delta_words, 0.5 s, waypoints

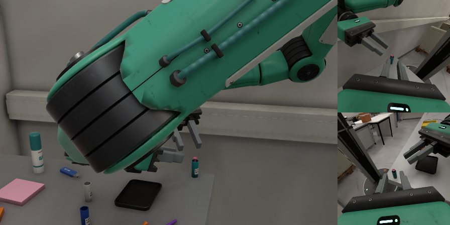R 47 372 831, 27 45 -85, -95 -1 -31, 34. L 10 365 755, 78 37 50, 53 2 -85, 20. Camera 438, 0 33 94, 100 0 0

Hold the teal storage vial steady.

R right 1 up 1 near 1 tipnear 1 cw 1 tipright 1 L right 2 down 6 away 1 ccw 2 tipright 2
